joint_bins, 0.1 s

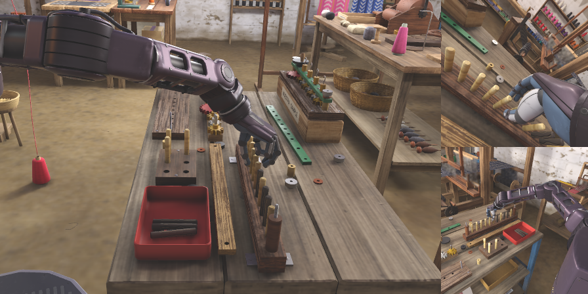R joints 103 55 -122 82 -114 47 -117, 601 -349 88, 0 0 -100, 94 -34 0, 24, tips 12 21 104, 20 58 106, 5 58 105, -8 34 55, -18 33 49. Torso joints 612. Base. Camera 218 -1013 482, 37 82 -43, 92 -39 5

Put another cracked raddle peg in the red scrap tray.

128 132 128 126 131 126 121 77 128 128 128 128 128 128 128 128 128 128 128 128 128 128 128 128 128 128 128
